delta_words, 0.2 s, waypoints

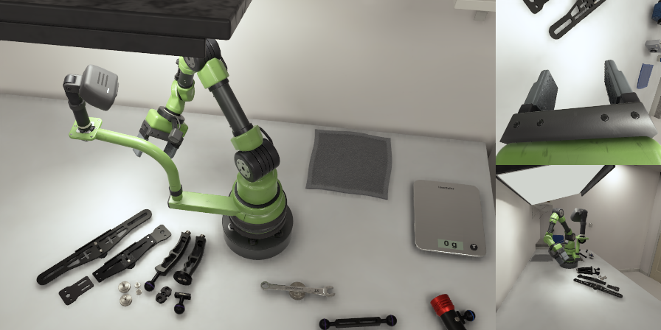R -259 1085 937, -47 72 -50, -76 -63 -19, 69. Camera 1240, -1 77 64, 100 2 0

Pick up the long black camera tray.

R left 13 down 1 away 2 tipnear 9 cw 10 tipright 2 close 4
